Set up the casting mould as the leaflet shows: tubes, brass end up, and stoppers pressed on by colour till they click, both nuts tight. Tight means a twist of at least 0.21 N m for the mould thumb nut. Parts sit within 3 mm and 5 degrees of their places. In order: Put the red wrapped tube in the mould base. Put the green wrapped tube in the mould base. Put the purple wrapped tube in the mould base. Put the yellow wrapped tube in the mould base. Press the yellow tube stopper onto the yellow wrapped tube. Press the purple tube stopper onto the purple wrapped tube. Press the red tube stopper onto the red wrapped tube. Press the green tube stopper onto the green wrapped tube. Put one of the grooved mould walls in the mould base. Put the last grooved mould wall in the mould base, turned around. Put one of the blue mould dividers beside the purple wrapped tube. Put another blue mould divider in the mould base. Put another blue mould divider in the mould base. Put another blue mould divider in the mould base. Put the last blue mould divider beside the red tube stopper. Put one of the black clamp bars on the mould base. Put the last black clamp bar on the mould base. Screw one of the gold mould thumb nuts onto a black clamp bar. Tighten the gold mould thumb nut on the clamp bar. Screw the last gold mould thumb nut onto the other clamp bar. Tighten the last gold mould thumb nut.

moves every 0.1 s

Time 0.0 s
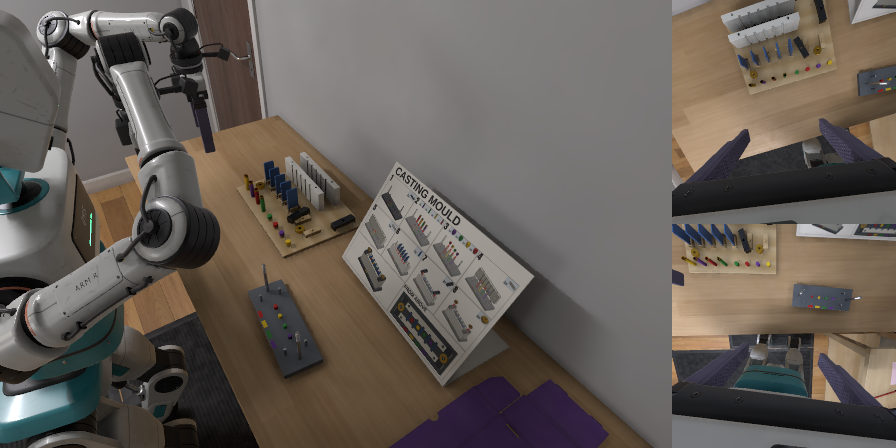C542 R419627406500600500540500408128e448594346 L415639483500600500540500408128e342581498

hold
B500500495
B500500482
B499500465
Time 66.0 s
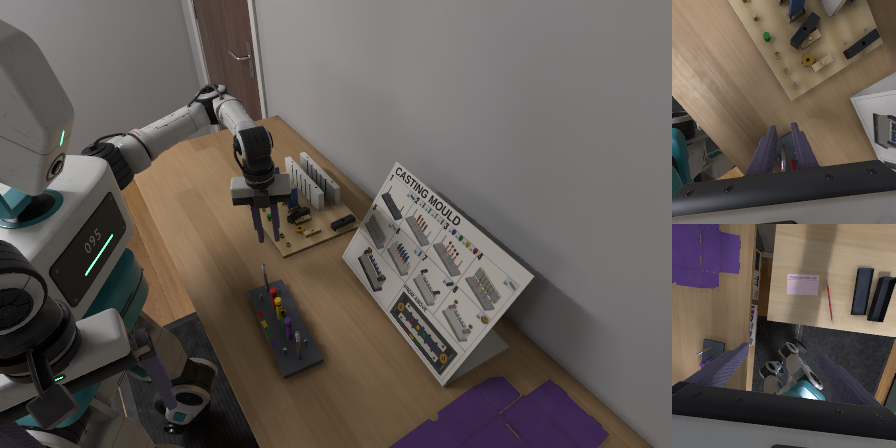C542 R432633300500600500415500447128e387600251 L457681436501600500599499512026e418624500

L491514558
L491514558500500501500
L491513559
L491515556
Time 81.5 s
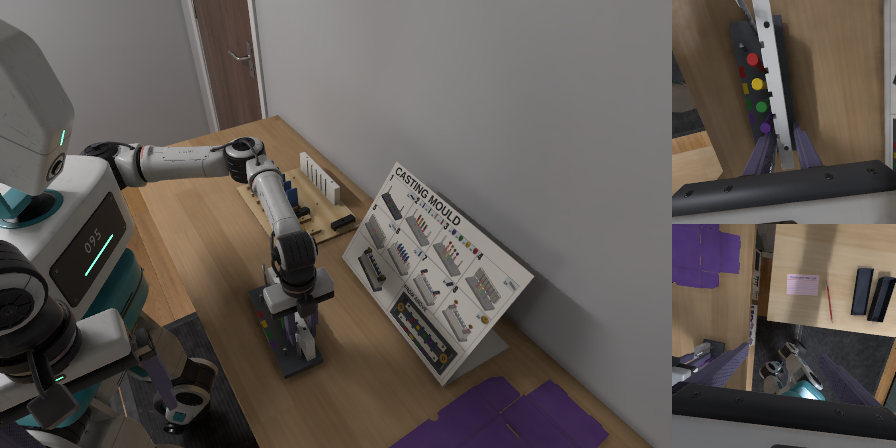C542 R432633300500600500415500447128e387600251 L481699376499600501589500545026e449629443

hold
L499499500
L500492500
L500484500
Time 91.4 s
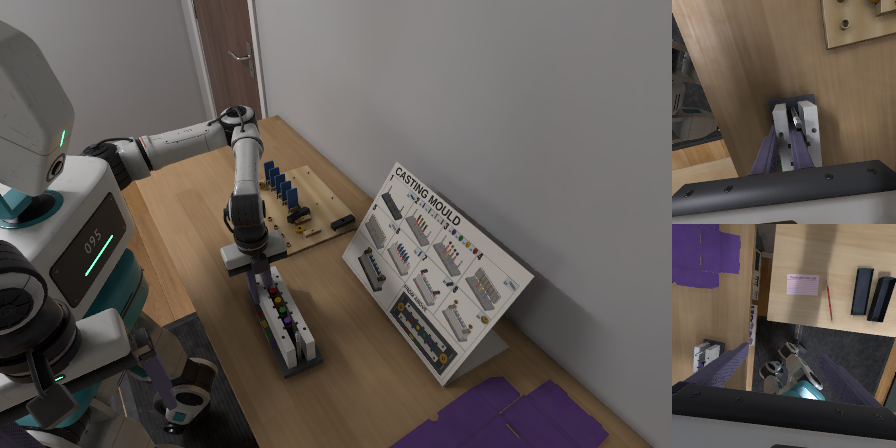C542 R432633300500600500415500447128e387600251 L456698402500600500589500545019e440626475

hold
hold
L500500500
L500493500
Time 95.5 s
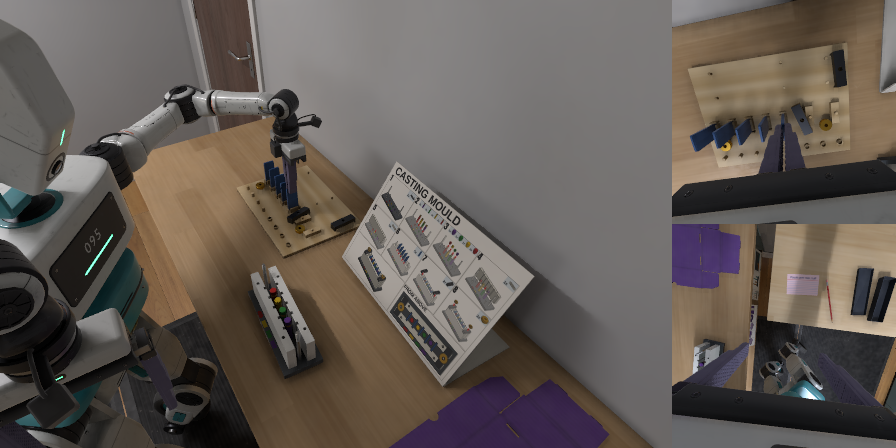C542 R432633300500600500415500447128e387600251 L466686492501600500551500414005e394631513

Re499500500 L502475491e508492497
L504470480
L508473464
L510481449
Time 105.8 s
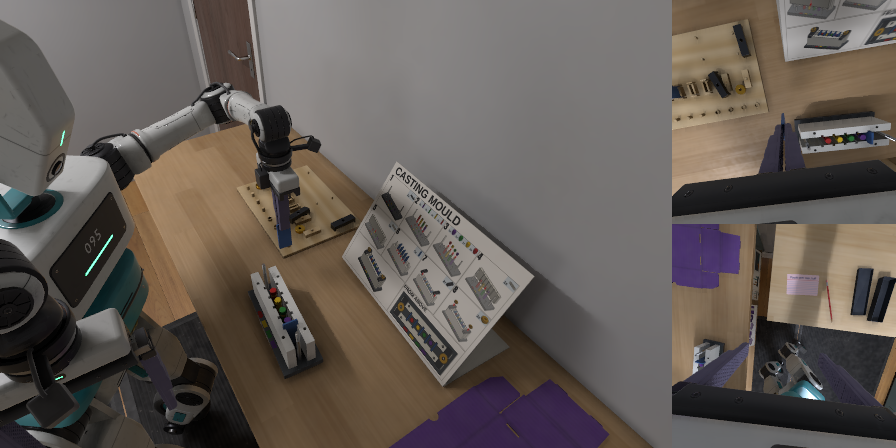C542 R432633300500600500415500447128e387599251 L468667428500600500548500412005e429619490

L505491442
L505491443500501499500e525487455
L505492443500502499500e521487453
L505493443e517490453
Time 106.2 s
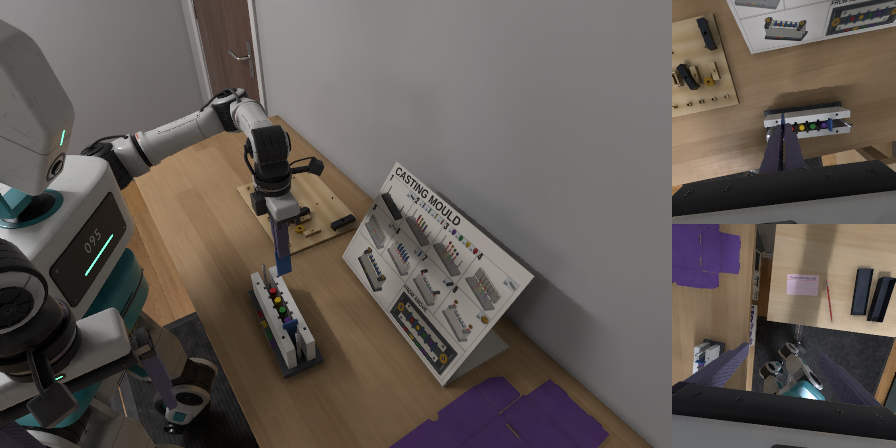C542 R432633300500600500415500447128e387599251 L470664403500600501546501411005e441613469

L505498447e513494456
L505503455
L503509471
L502512486
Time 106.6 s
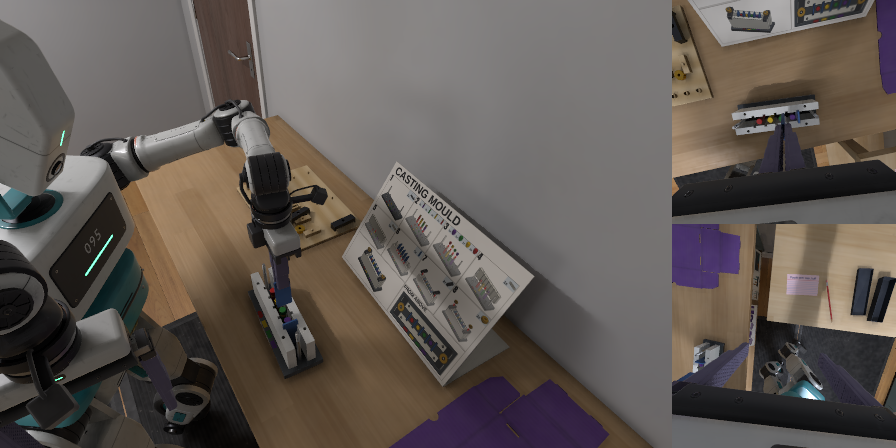C542 R432633300500600500415500447128e387599251 L472665383500600501546501411005e446612452

L501509496
hold
hold
hold
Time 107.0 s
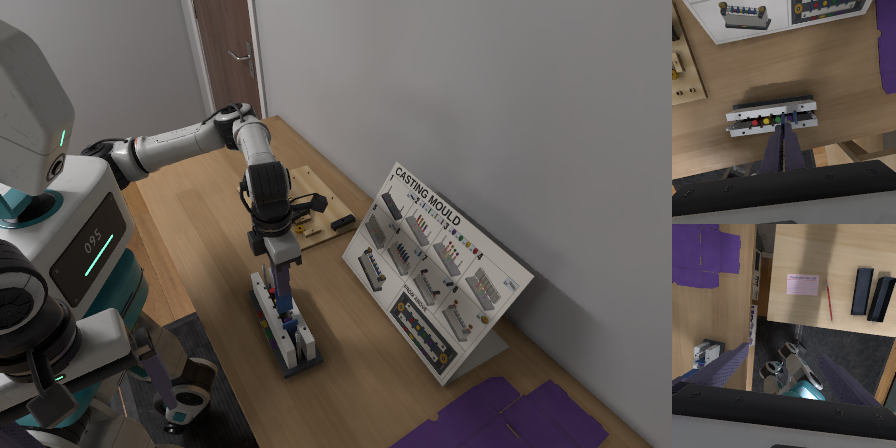C542 R432633300500600500415500447128e387599251 L472667382501600500546500411005e446613451

L500504500499501501500
L499508500
L499509501499500501500
L500509501
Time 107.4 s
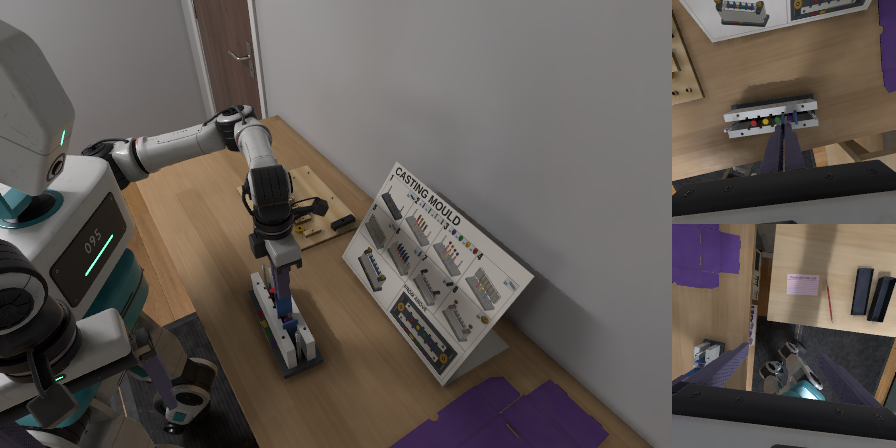C542 R432633300500600500415500447128e387600251 L472670382499600499545499411005e446615452

L500513500
L500518499
L500522500
L500524500
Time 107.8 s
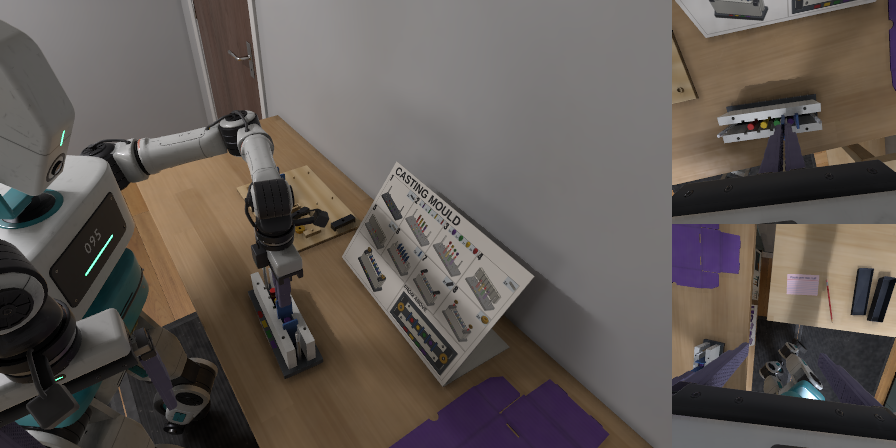C542 R432633300500600500415500447128e387600251 L472677382499600499546500411005e447619453

L500523500
L500520500
L500515500
L500509500
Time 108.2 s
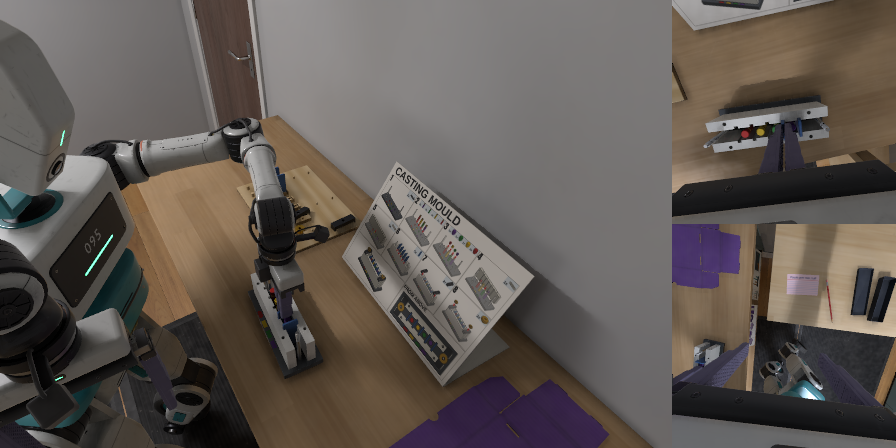C542 R432633300500600500415500447128e387600251 L472685382499600499546499411005e448623454

L500504500
hold
hold
L500501500500500500514
L500501500500500500508
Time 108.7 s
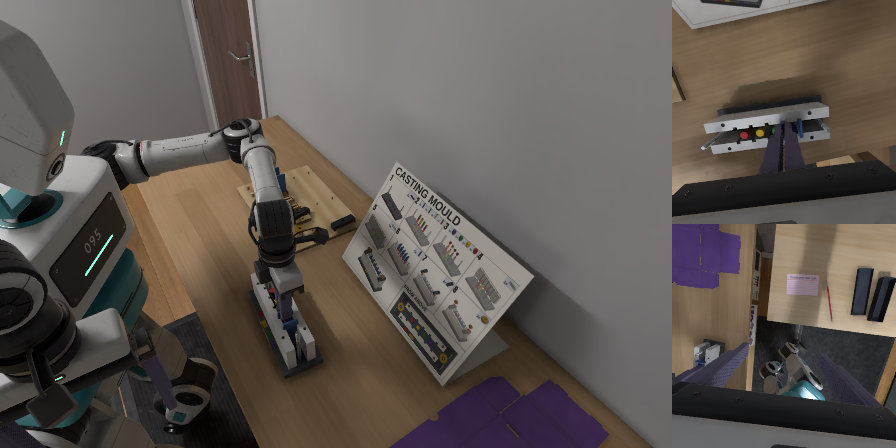C542 R432633300500600500415500447128e387600251 L472687382499600499546499411005e448624454

hold
hold
L500499500
L500493500
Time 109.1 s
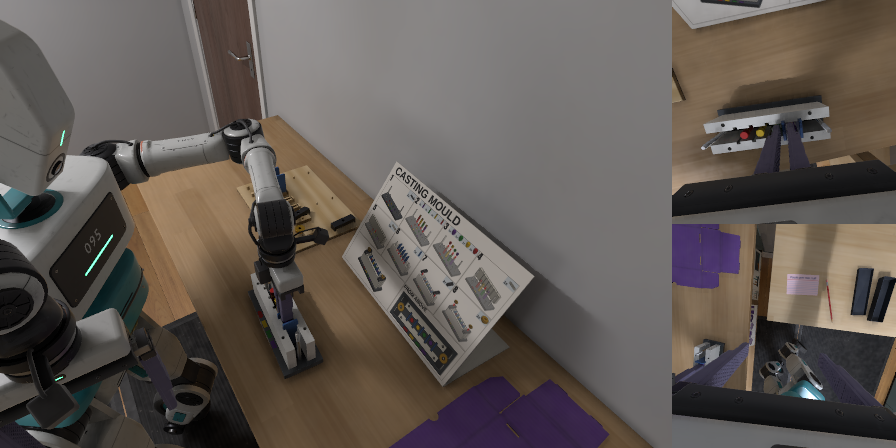C542 R432633300500600500415500447128e387600251 L472687382499600499546499411013e448624454

L500486502
L499484512
L497487526
L495492542
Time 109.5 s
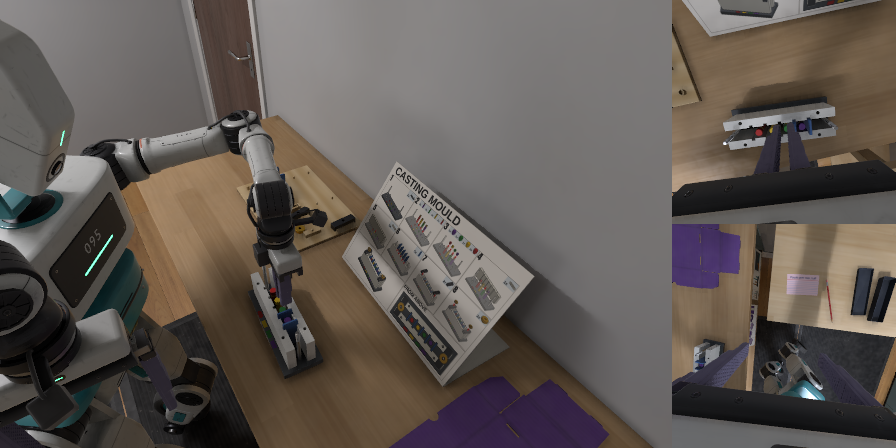C542 R432633300500600500415500447128e387600251 L471680390500600499545499411013e446621459

L494496553500500500504
L493499559
L492500560501499501505e473501550
L492500560
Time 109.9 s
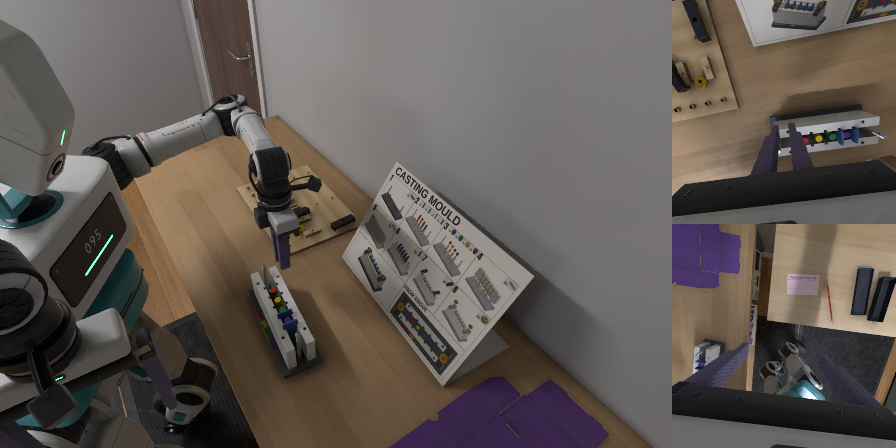C542 R432633300500600500415500447128e387600251 L468680416500600499546499411018e436622481

L493500559501499501500
L493500559
L493500560501498500503
L493500560
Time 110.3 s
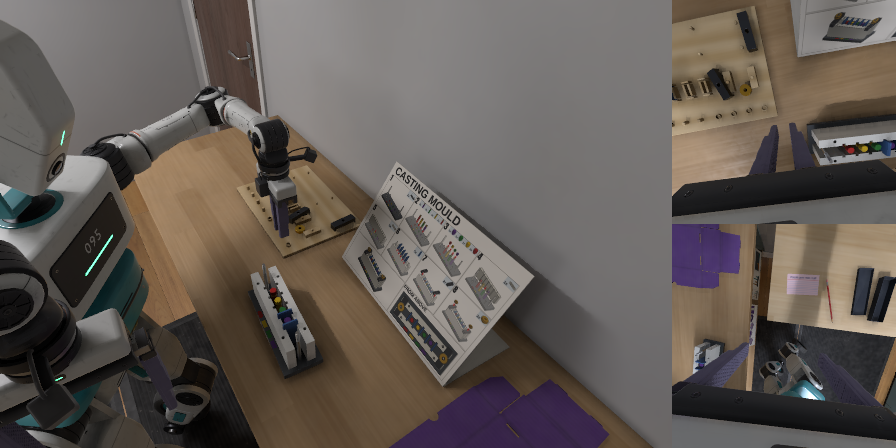C542 R432633300500600500415500447128e387600251 L464680443500600499548499412021e420625499

L493500560
L493499560501499501500
L493499559501498501500
L493500559501498500500
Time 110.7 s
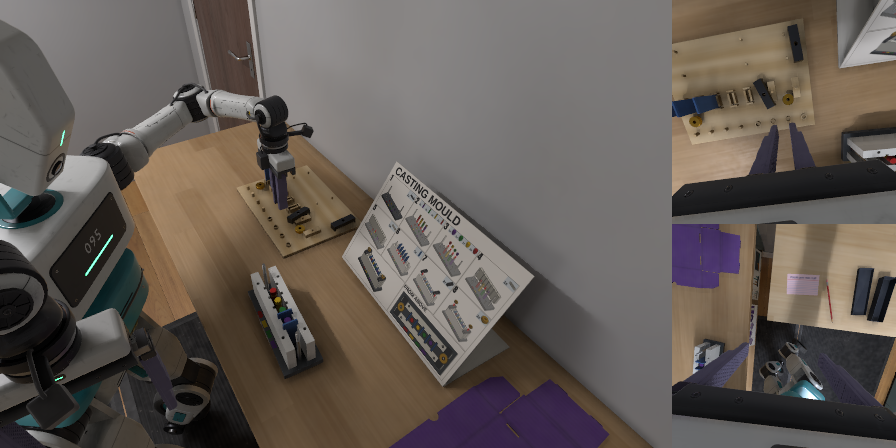C542 R432633300500600500415500447128e387600251 L461679469500600499550499413021e402628510

L493500560501499500504
L493500560501499500500
L493500559
L493501557501499500500
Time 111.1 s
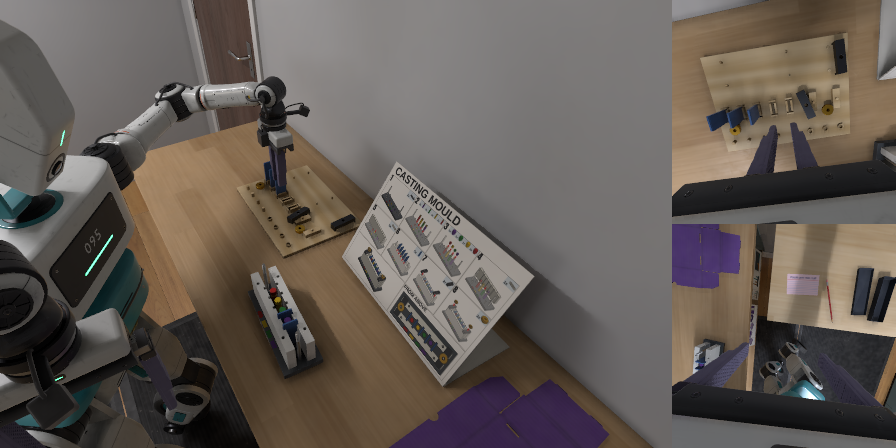C542 R432633300500600500415500447128e387600251 L458680496500600499551499414025e388630515

L494502552501499500497
L496506537
L498509520
L500506508
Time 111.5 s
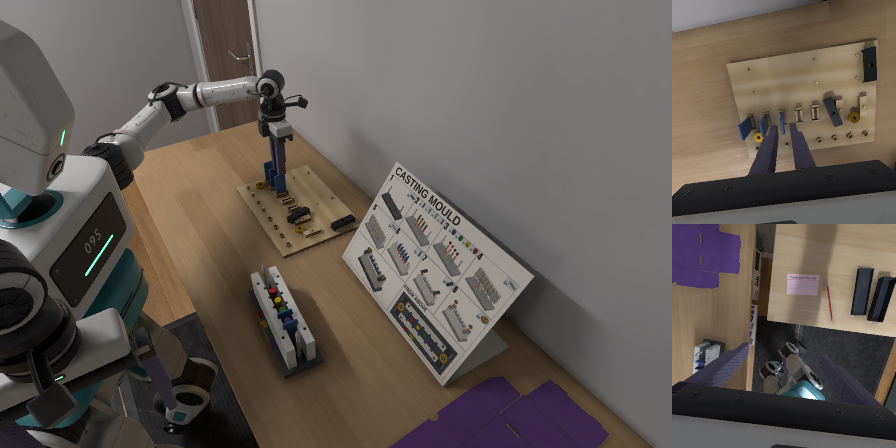C542 R432633300500600500415500447128e387600251 L456682510500600499551499414022e383631516

L500502502
hold
hold
hold
hold
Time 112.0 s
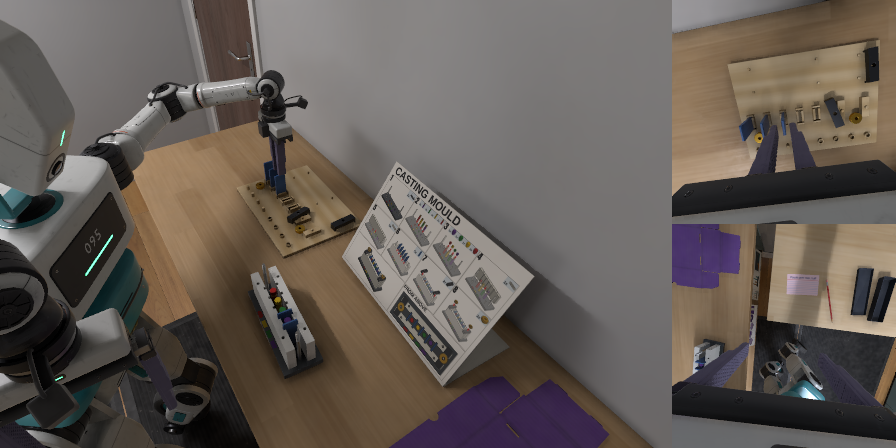C542 R432633300500600500415500447128e387600251 L456682510500600500551500414022e383631516

L500505500
L499511500
L499514500
L499512500500500499478
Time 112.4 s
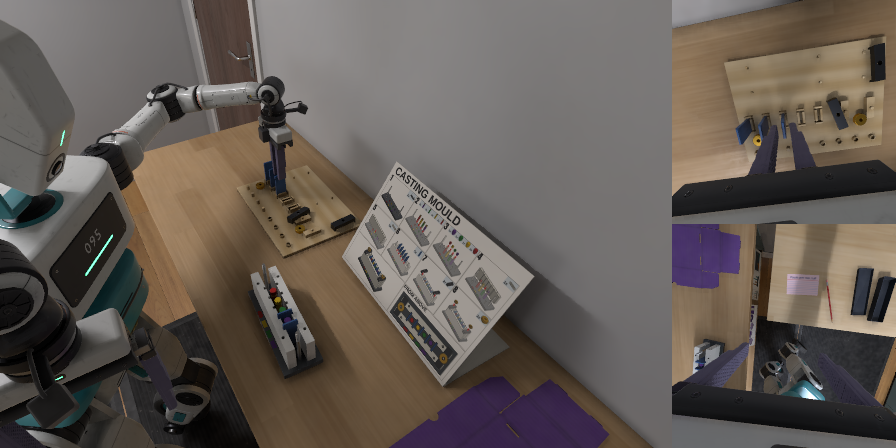C542 R432633300500600500415500447128e387600251 L455687510500600500551500414022e382631516

L500507500
hold
hold
hold
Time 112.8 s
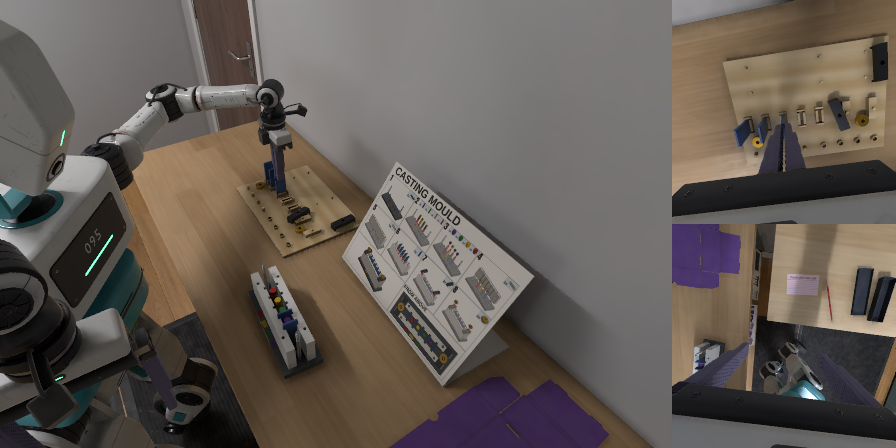C542 R432633300500600500415500447128e387600251 L455688510500600500551500414005e381631516

L500500500
L500499500
L500493500
L500485499
L502476493
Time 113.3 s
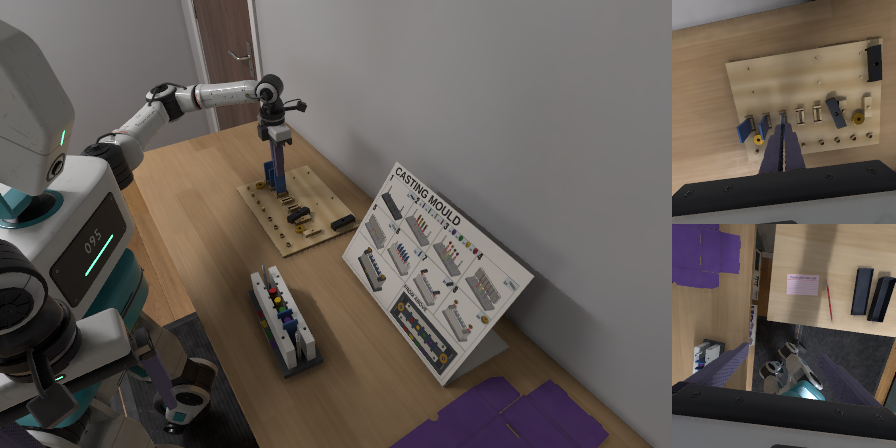C542 R432633300500600500415500447128e387600251 L455684509501600500551499414005e381631516

L504471484
L508474468
Re500500500 L511480454500501501500e525491495
L512487446
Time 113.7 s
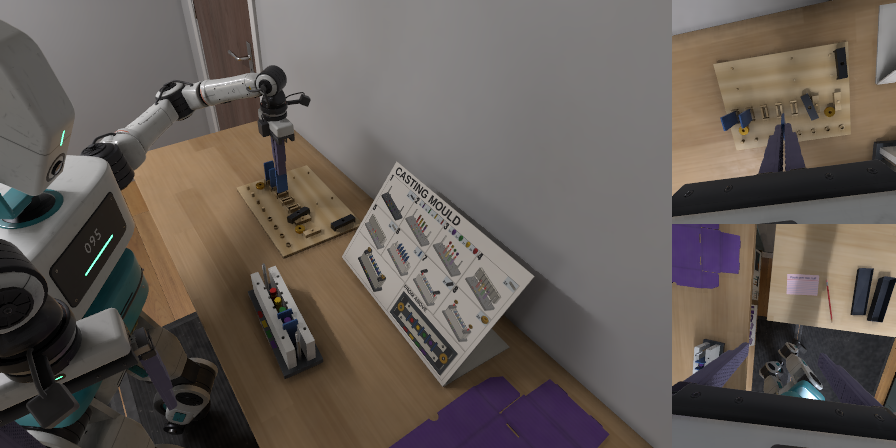C542 R432633300500600500415500447128e387599251 L460673493500600500551500414005e389629514

L512492443500501500500
L510496442
L510495442499501500500
L509495442
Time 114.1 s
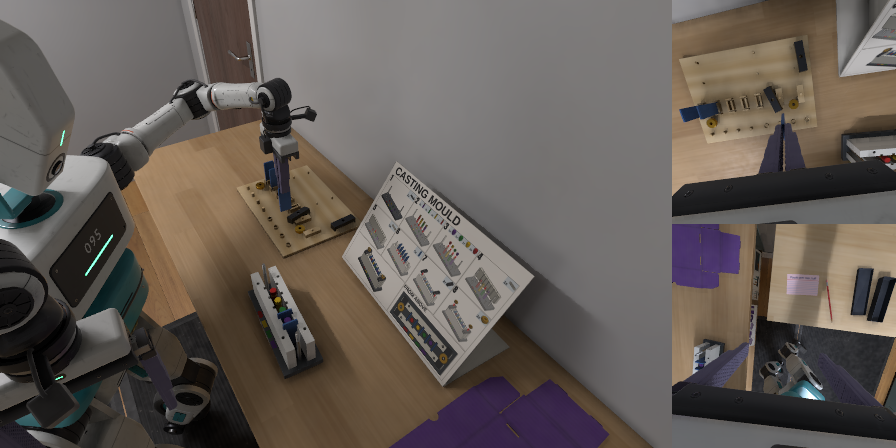C542 R432633300500600500415500447128e387599251 L464671468500600501550501413005e404625509

L508495441499501500500
L507495441499502500500e535490477
L506495442e534488474
L505495442499501500500e533489471
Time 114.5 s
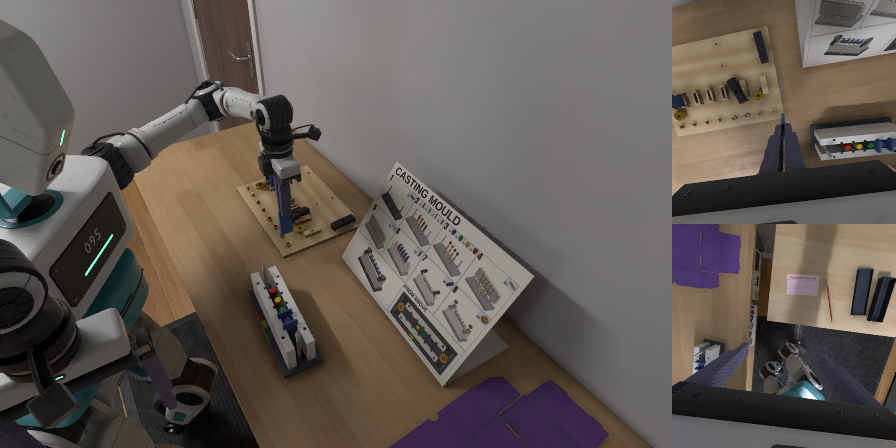C542 R432633300500600500415500447128e387599251 L467668442500600501548501412005e420621499

L504495441499501500500e533491467
L504495441e531490464
L503495442499502500500e528490462
L501495442e526490458
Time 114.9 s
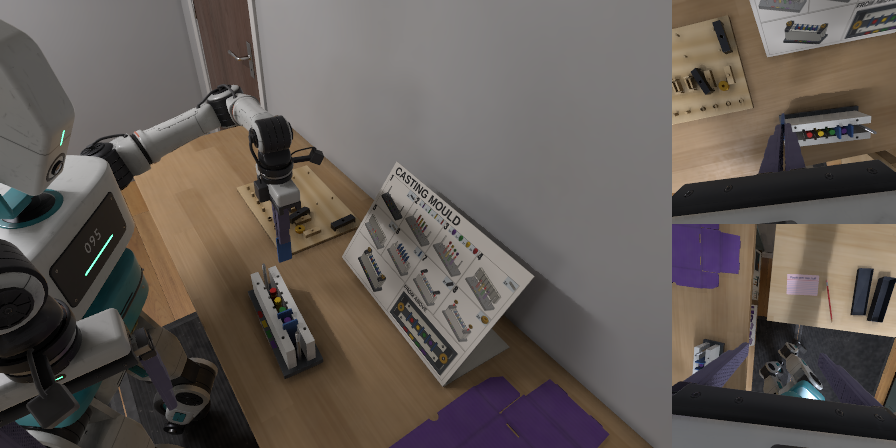C542 R432633300500600500415500447128e387599251 L469666419499600500547501412005e434616482

L500495442
L499497444
L498499449500501499500
L499503464
